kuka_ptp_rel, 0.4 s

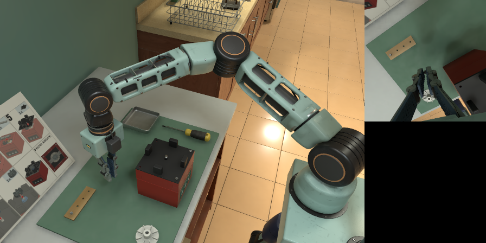R joints 27 69 76 81 -66 81 -114, 592 123 142, -1 0 -100, -28 -96 0, 7. Torso joints 430. Base. Camera 223 575 855, 24 -70 -67, -93 -36 5

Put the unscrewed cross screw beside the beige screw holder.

PTP_REL {A1 -14.33, A2 5.81, A3 -8.64, A4 -20.09, A5 1.49, A6 -1.33, A7 39.38}
GRIP(0.0)
